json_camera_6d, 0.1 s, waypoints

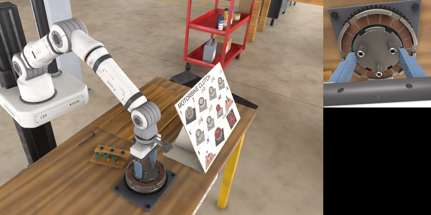R -54 206 952, -3 82 58, -54 47 -70, 73. Base. Camera 803, 3 -82 -57
{"arm": {"position": [-0.054, 0.206, 0.952], "rotation": [0.838, 0.338, -0.428, -0.544, 0.469, -0.696], "gripper": 0.073}, "base": [0.000, 0.000, 0.000]}

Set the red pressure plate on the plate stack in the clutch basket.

{"arm": {"position": [-0.059, 0.167, 0.950], "rotation": [0.835, 0.340, -0.432, -0.549, 0.468, -0.693], "gripper": 0.073}, "base": [0.000, 0.000, 0.000]}
